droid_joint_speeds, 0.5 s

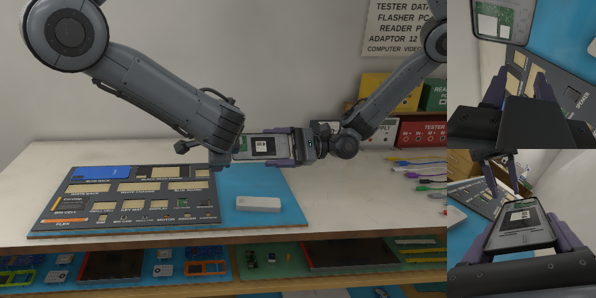R joints -9 23 -41 59 -39 51 113, 221 -43 117, 37 93 0, 64 -25 73, 77. L joints -5 39 -86 99 49 -25 -62, 230 111 113, 68 -26 -68, -63 26 -73, 44. Torso joints 692. Base. Camera -499 472 499, 81 -42 -40, -46 -89 1

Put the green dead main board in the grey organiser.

[0.08, 0.06, -0.09, 0.08, 0.18, -0.02, -0.40, 0.33, -0.10, -0.31, -0.07, -0.39, 0.44, 0.78, -0.04, 0.53, 0.000, 0.000, 0.000, 0.000]
